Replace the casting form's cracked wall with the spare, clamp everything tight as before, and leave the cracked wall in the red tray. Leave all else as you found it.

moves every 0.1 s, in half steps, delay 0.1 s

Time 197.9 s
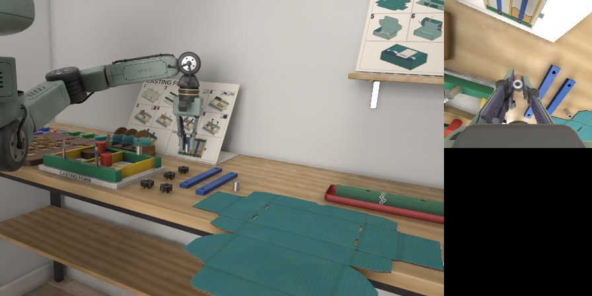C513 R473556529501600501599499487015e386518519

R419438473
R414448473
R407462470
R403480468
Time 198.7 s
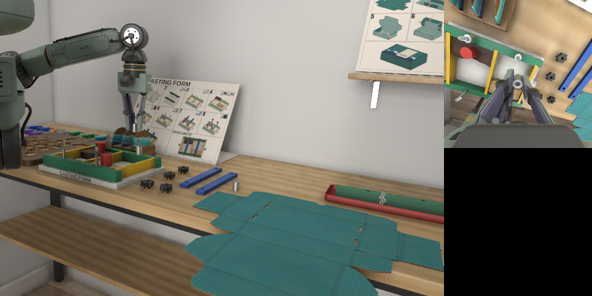C513 R436544517501600501599500487015e353511511

R397502468e404502443
R396500469e403494428
R397500468e407500425
R399504466e411498412
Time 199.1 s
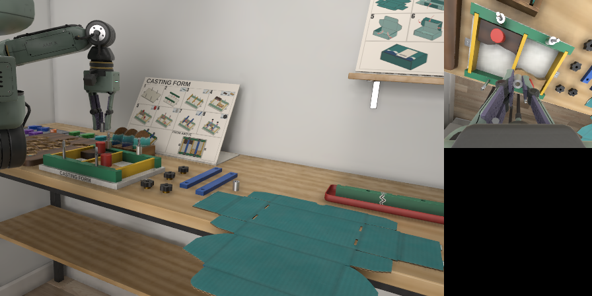C513 R412544509500600501599500487015e327511494

R403510468e417506410
R414514473e431500409
R438514482e452502431
R463512488e473504458
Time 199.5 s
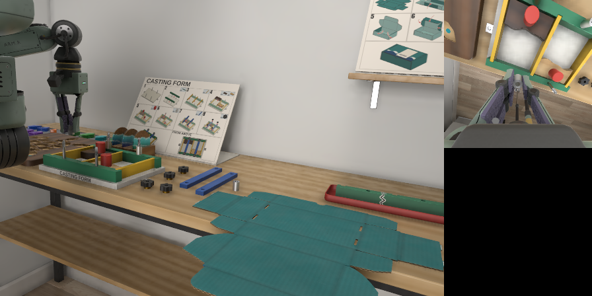C513 R396546504500600501599500487015e315512479

R484506495e488506484
hold
hold
hold
R500510500499500498500
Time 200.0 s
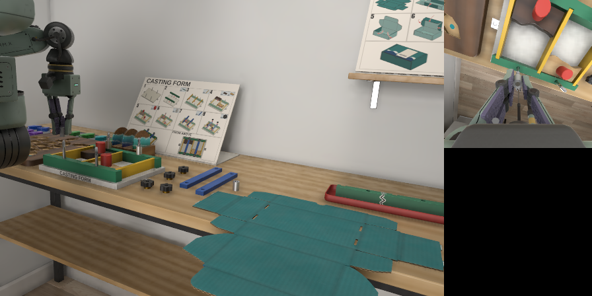C513 R392547503500600500599500487015e311513474

R500520500499500496500
R498524501499500496500
R497522500499500496500
R497526500
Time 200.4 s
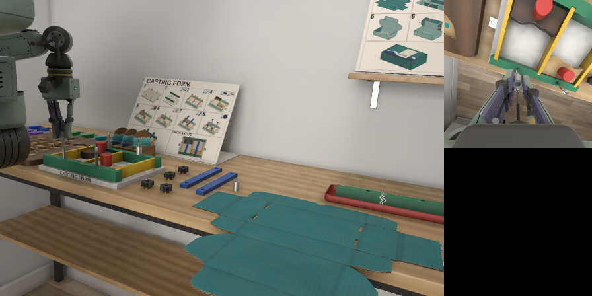C513 R392551503502600499599498487015e309517473

R498528501
R498534501501500502500
R500536500501500504500
R500534500500500507500
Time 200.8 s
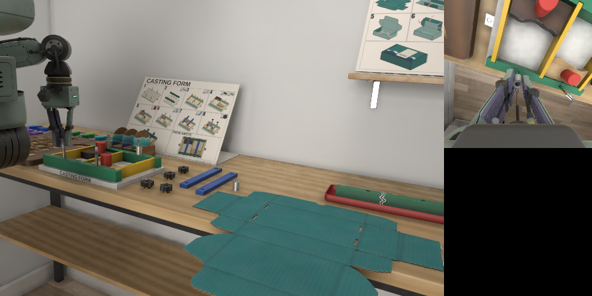C513 R392556503503600500599497487015e308520473

R502528499e502498503
R502520499
R500514500
hold
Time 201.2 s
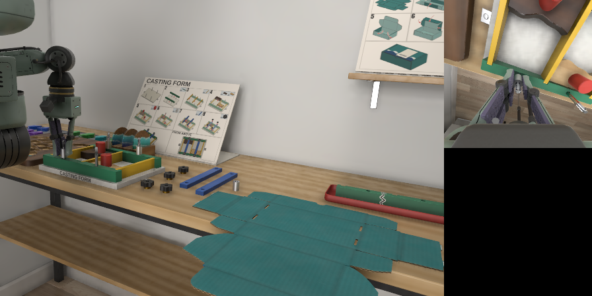C513 R392562503500600500599500487015e309520474

R500502500
hold
hold
R500502500500500500518
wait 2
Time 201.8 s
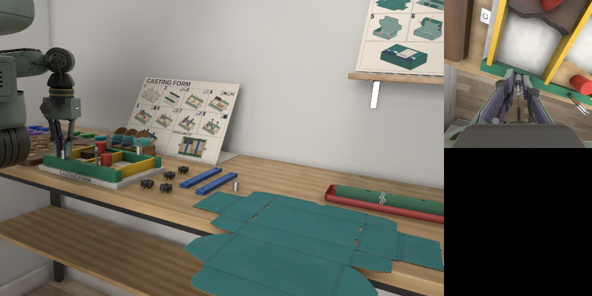C513 R392563503500600500599500487015e309521474

hold
hold
hold
R500490500
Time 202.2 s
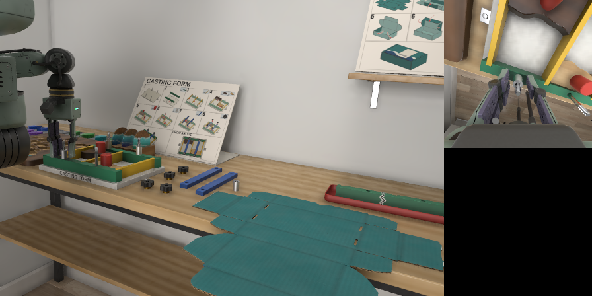C513 R392563503500600500599500487033e308521474

R500470500
R500450500
R500436500
R512438499
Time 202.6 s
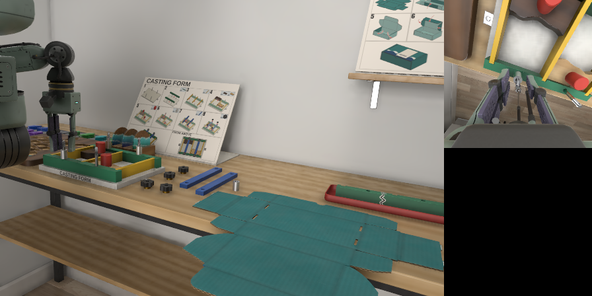C513 R392556503500600500599500487033e310517474

R530446497e528452514
R558462494
R584482489
R602494485e576474580
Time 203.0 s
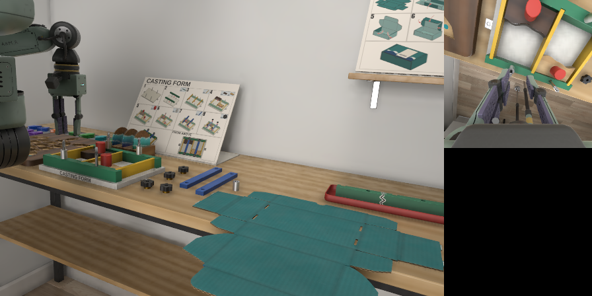C513 R401545502500600500599500487033e319506481

R608500486e587478582
R609502485e593484580
R608500483e601494576
R609502485e608510579
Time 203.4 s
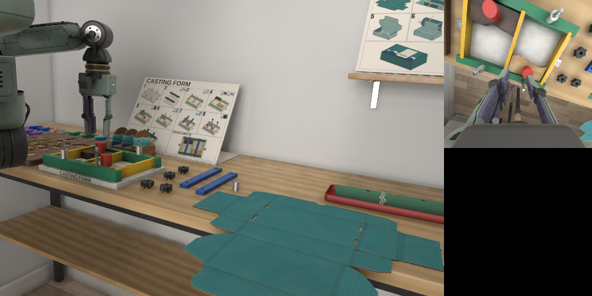C513 R421545499499600500599501487033e333503494

R608506486e607502562
R606512484e611506554
R606520484e612516548
R605528486
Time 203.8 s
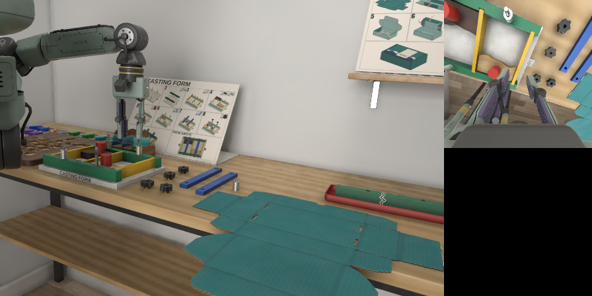C513 R446547495499600500599501487033e362504510

R606530487e611520531
R605530486e613530527
R605532486
R605532486
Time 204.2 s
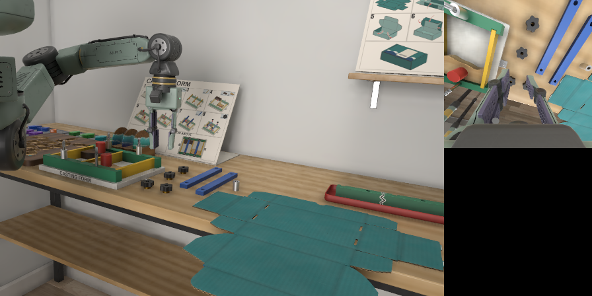C513 R469553492499600500599500487033e386508516

R603530487
R603532487
R603532487e598512483
R604532488e596512477
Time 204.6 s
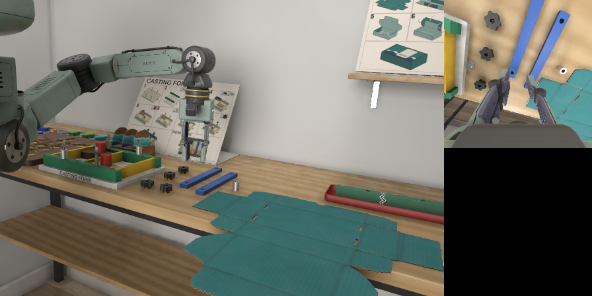C513 R488558490500600499599500487033e402511515

R602530488502500499500e597516472
R587526492e578518473
R565520493e556512478
R540514497
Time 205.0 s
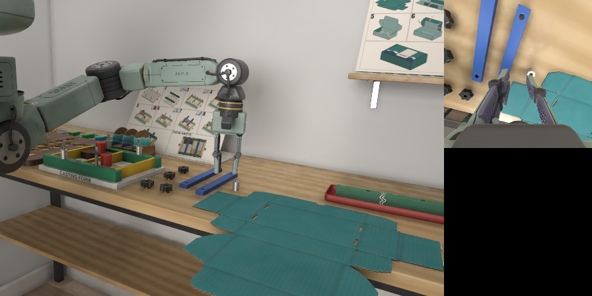C513 R511565487499600500599501487033e425514508

R517506499
hold
hold
hold
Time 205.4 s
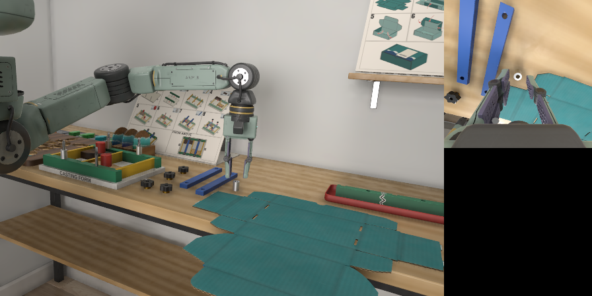C513 R514566486500600500599500487033e427515507

R500516500
R500532500
R500538500
R499534498
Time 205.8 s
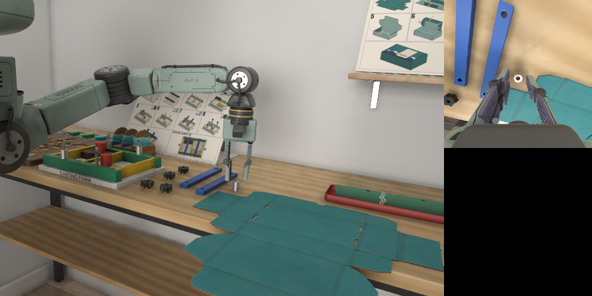C513 R514569486500600500599500487033e427516508

R499522498
hold
hold
hold
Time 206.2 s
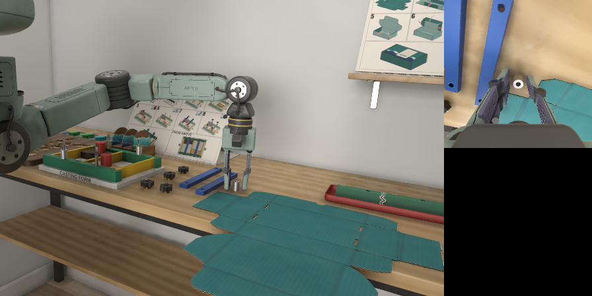C513 R514574486500600500599500487033e427519509

R500500500500500500467
hold
hold
hold
hold
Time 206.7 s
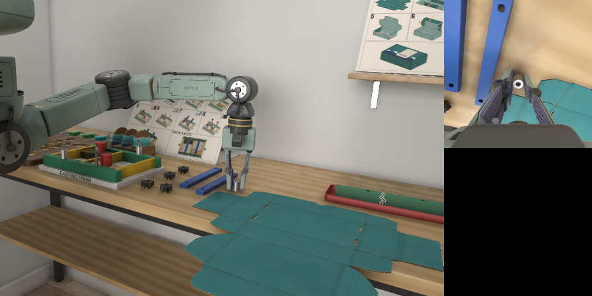C513 R514574486500600500599500487017e427519509

hold
hold
hold
hold
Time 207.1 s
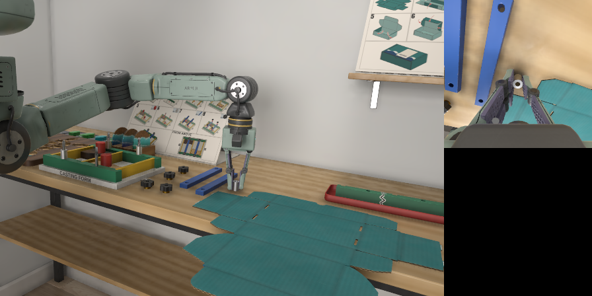C513 R514574486500600500599500487015e427519509

hold
R500488500
R500466500
R483450501e486472498
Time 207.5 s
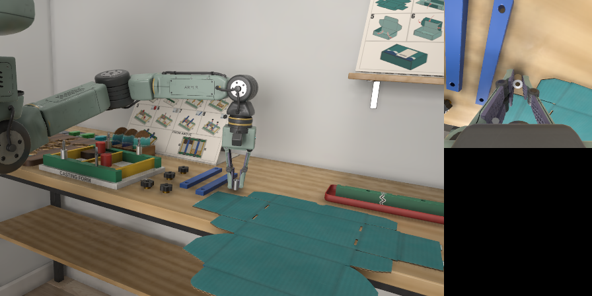C513 R514571486500600500599500487015e427518508

R456444501e460464507
R427448503e433466518
R405458504e414474525
R392468504e404480526
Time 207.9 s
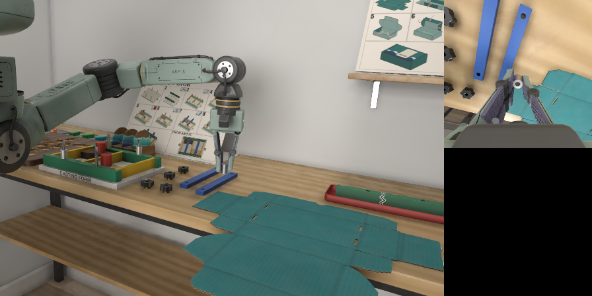C513 R503561486501600501599499487015e419512510

R390470504e400482521
R390472504e401486515
R388470505e397488510
R390470504e399494506
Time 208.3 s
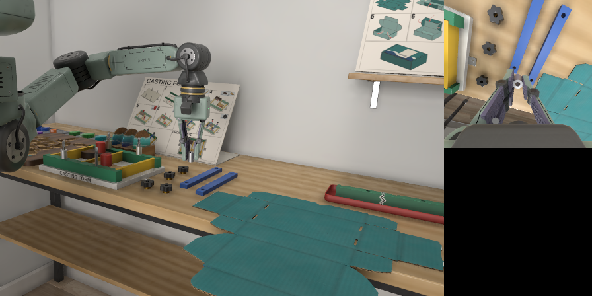C513 R477554487501600501599499487015e392508515

R391470502e400498501
R391470502e396502496
R390470504e399506489
R387472503e396512486
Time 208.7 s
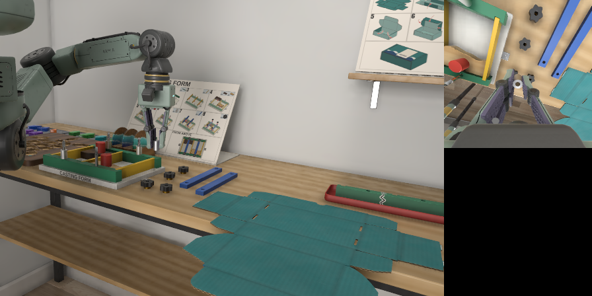C513 R454548487501600501599499487015e370508514

R390476504e398518482
R391486505
R390498504e388522462
R407510503e398510452
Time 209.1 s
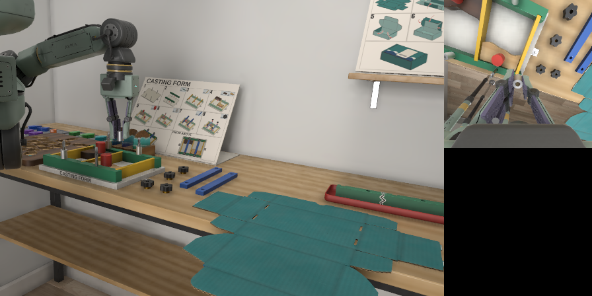C513 R431545488501600501599499487015e347512508

R426514501e415504451
R456514501e445502467
R481508502e478498484
R496502501
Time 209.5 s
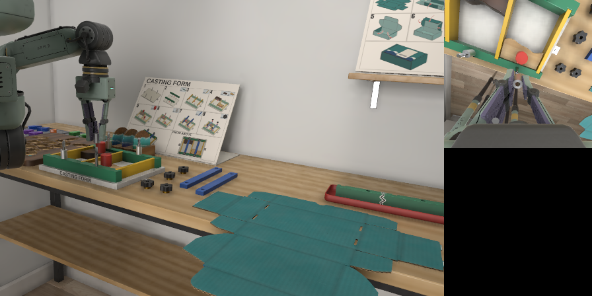C513 R420547488500600500599500487015e335513501

hold
hold
R500510500499500498500
R500518500499500496500
R498522501498500494500
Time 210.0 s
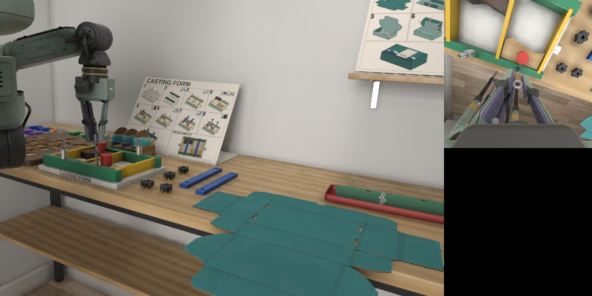C513 R420548488500600500599500487015e335513501

R497522500499500496500
R497526500500500497500
R498530501e486498488
R498532501500500503500e487476480
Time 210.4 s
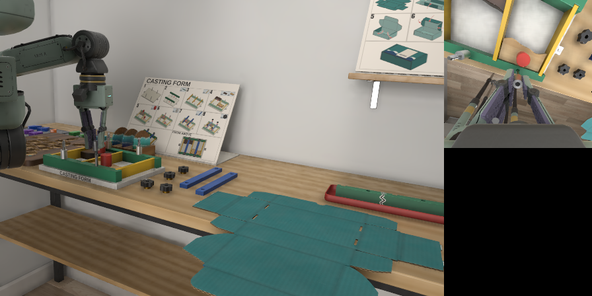C513 R420553488503600500599497487015e332518501

R500534500502500506500e499476488
R500534500502500506500e504490499
R503528500
R502520499
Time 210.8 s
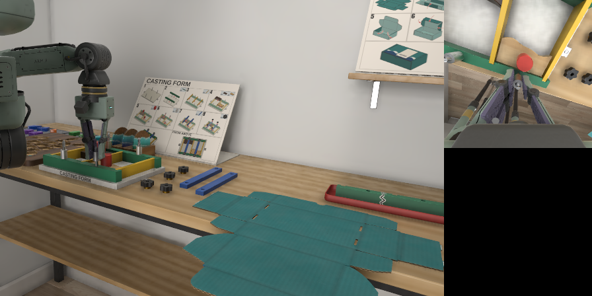C513 R420560488501600500599499487015e331515499

R500514500
hold
hold
R500502500498500501524
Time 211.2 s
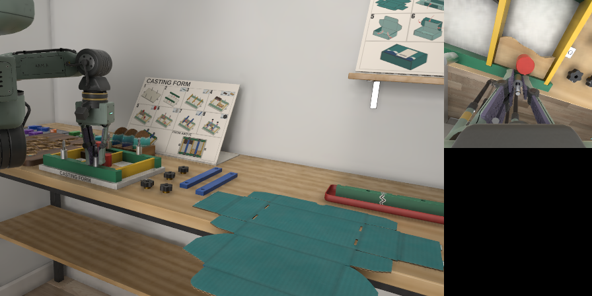C513 R420563488501600500599499487015e331516499

hold
hold
hold
hold
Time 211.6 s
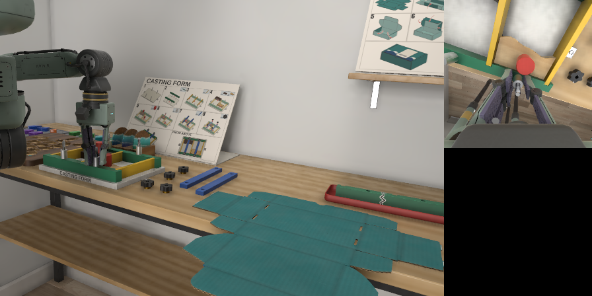C513 R420563488500600499599500487026e331516500

hold
R500498500
R500480500
R500460500
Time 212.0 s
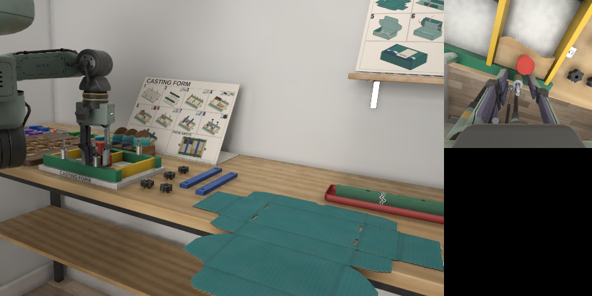C513 R420563488500600499599500487039e331516500

R500444500
R503438500
R516442505
R534454509501502502500
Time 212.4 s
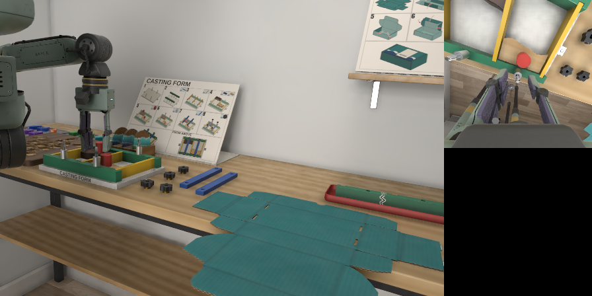C513 R420552488500600499599500487039e333512499

R564472514501506502500
R587488519500508500500e584464531
R601506524500512500500e592474535
R601518524502514499500e599506548
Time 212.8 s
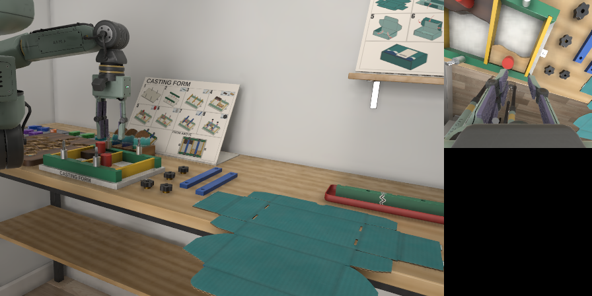C513 R432545491499600500599501483039e346504503

R598530523500516497500e601534554
R598540523500518497500e597534544
R595544523502518499500
R594544521502518499500
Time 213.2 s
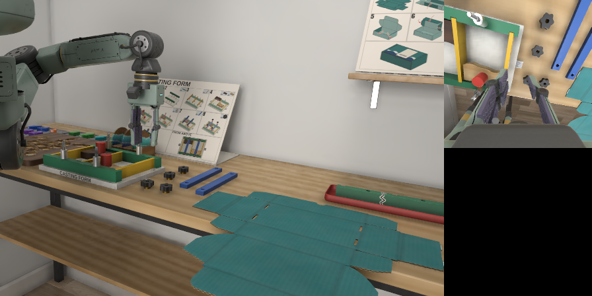C513 R456552497499600499595500470039e372508515

R594544521502518499500
R595544523500516497500
R594544521500512497500
R589542521502510499500e578520501
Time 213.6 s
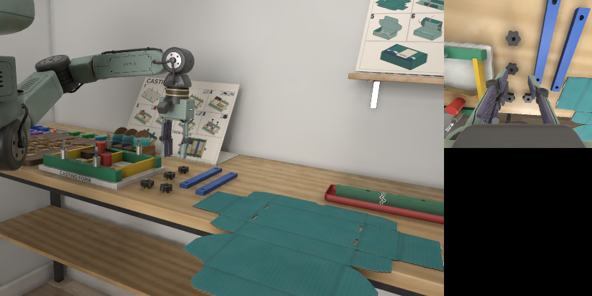C513 R476561502499600499591500459039e390514518

R572534518502508499500
R550524512
R525514506500502497500
hold
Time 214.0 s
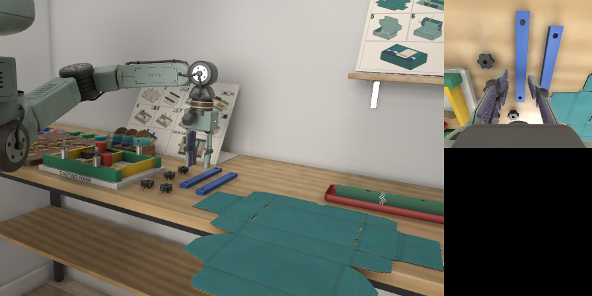C513 R488566505499600499589501455039e400516517

R501500502
R500500500502500499500
R500504500
R500516500
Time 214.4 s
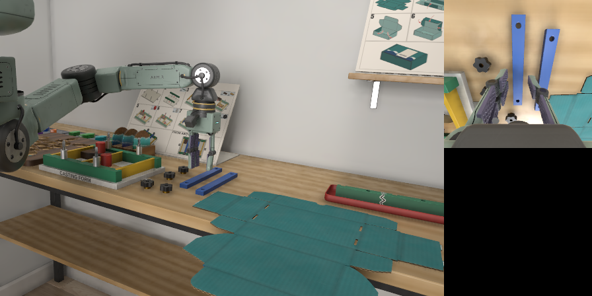C513 R490567505500600500589500455039e401517517

R500530500
R499538498
R499534498
R498522501
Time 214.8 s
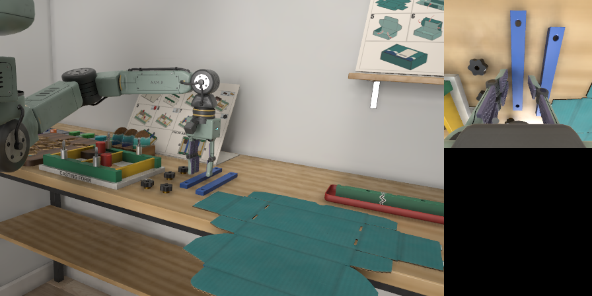C513 R489573505500600500589500455039e401520518

hold
R500500500
hold
hold
hold
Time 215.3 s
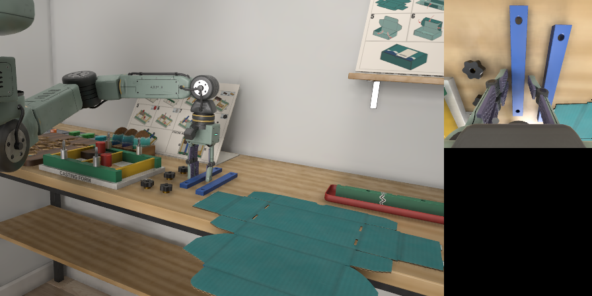C513 R489575505500600500589500455039e400521519

R500500500500502500461
Re499492498
R500500500500500500500
hold
hold
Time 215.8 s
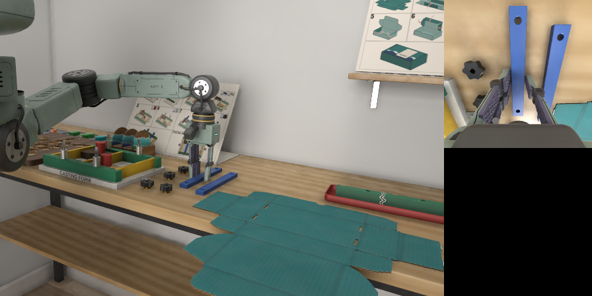C513 R489575505500600500589500454024e400520518

hold
hold
hold
R500490500
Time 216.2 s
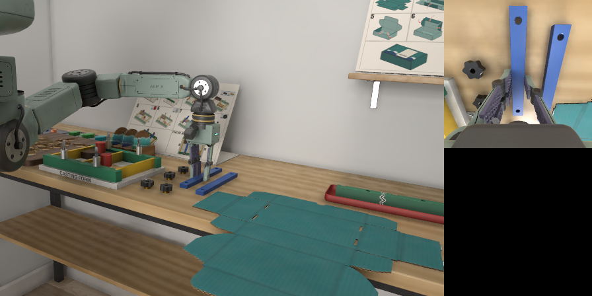C513 R489575505500600500589500454024e400520518

R500470500
R488444501
R469426506
R443428511e446466496
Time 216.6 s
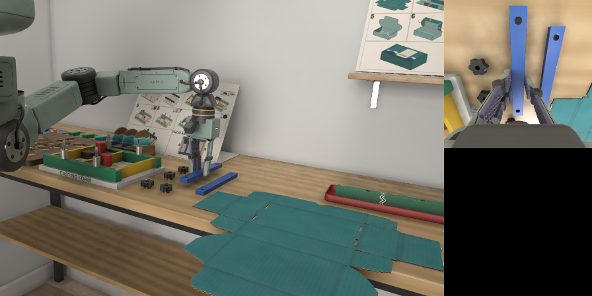C513 R488567505500600500589500454023e398516518

R418438515e422470497
R404448516e409478496
R402452517e410484493
R401454518e409490489
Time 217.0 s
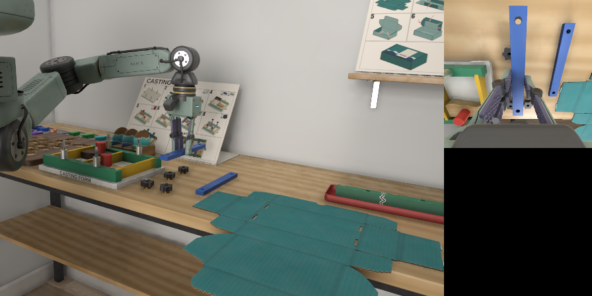C513 R470555508501600500589499454023e380511517

R398456518e408494485
R395464517e405500481
R395476520e406506479
R390486521e403516476
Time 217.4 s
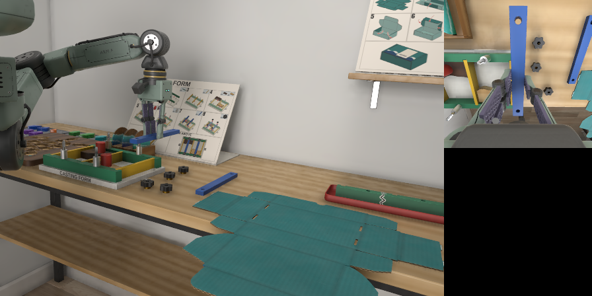C513 R449546511501600500589500454023e359511513

R390494521e400504461
R389500519e397496448
R391500518e402502444
R389502519e405500434
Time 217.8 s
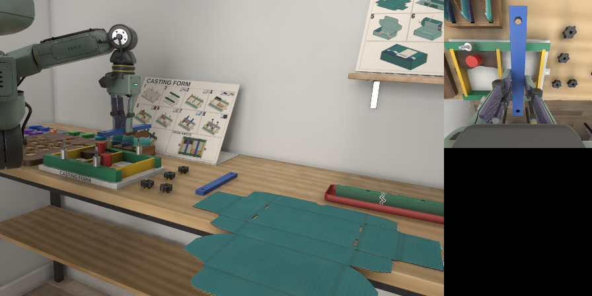C513 R426545515500600500589500454023e337512502

R395508520e415504434
R408512517e430508441
R431514512e448500449
R458512507e470488460
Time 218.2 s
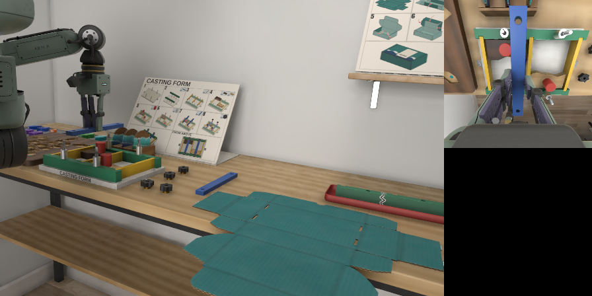C513 R407547519501600500589500454023e325513492

R482506503e488490481
Re499496496
hold
hold
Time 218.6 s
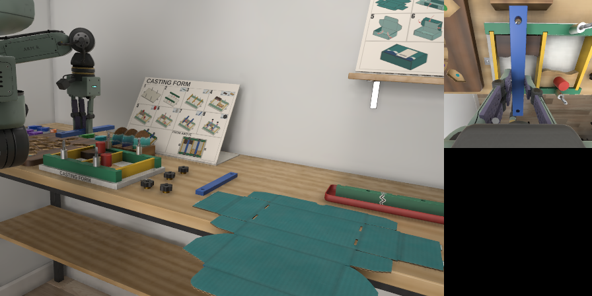C513 R401548519500600500589500454023e321512487

R500506500498502497500
R500516503498502494500
R498524504497500492500
R498524501498500494500
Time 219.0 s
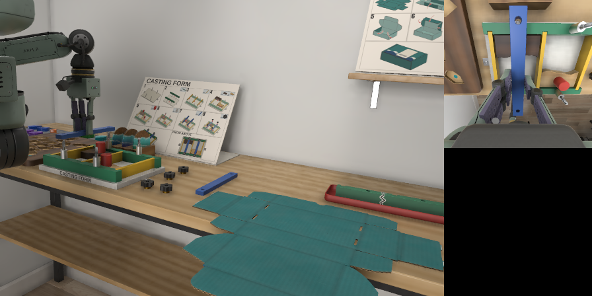C513 R401550520502600499588498453023e320514487

R498526501
R498528501
R500524500502500506500
R502516499504500509500
